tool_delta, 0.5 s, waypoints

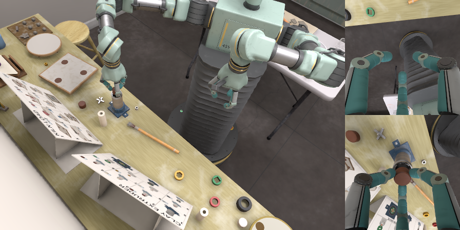R -158 835 678, 0 100 0, 99 0 -17, 29, tips 0 -23 147, 20 11 147, -19 11 147. L 248 664 532, 0 100 0, -95 0 32, 45, tips 0 30 146, 26 -15 146, -26 -15 146. Base. Camera 989, 8 83 56, 99 -10 0

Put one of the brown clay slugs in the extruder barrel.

R499501516500500500485t500504499i495496498m505497498 L500500500500500500501t500500500i500500500m500500500 B500500500
